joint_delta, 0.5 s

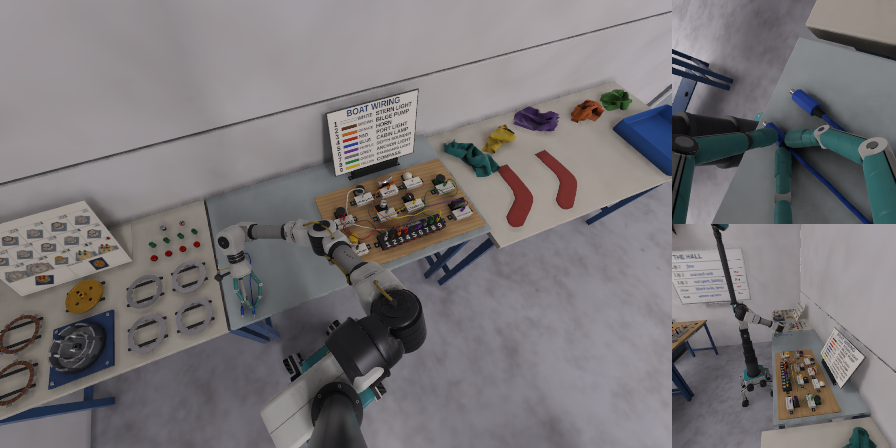R joints 60 9 -84 52 -75 93 -120, 397 102 1, -66 25 -71, 66 -25 -71, 8, tips 0 -13 200, 7 3 198, -9 4 198. Torso joints 446. Base. Camera 34 -42 1100, 38 -27 -89, -59 -81 0

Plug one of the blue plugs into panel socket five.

R507507504519503505515492t500500500i492499498m507498498 B500500500
